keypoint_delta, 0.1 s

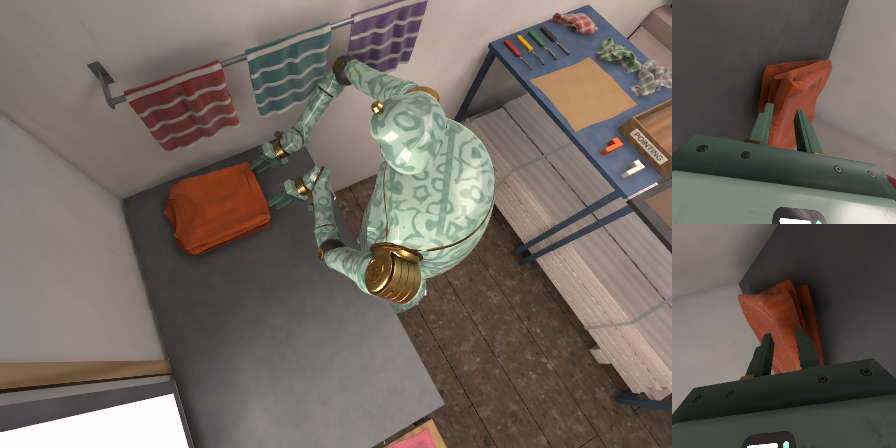R -303 1132 681, -80 53 -27, 51 85 17, 30. L -216 1131 528, -80 53 -27, -50 -85 -16, 30. Base. Camera 1996, 1 93 37, 100 -1 0

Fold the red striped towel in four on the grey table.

R519484486494492511494494502 L518485478493493512491495509 B500500500
